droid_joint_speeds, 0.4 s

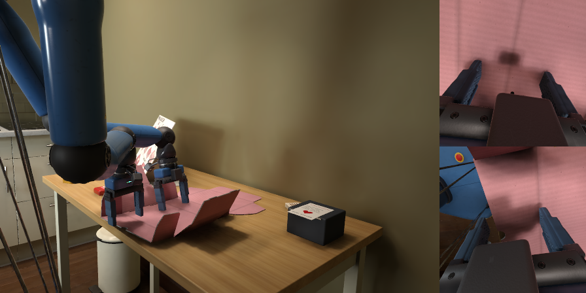R joints -45 -2 96 -2 -92 -46, 333 27 31, 5 0 -100, 100 1 5, 80. L joints -15 19 65 13 -81 -77, 532 47 18, 0 -23 -97, -100 -1 0, 93. Torso joints 769. Base. Camera -183 -763 390, 75 64 -16, 66 -75 3

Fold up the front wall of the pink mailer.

[0.05, 0.04, -0.13, -0.04, 0.15, -0.05, 0.15, 0.00, 0.00, -0.01, 0.00, 0.00, 0.00, 0.00, 0.000, 0.000, 0.000, 0.000]
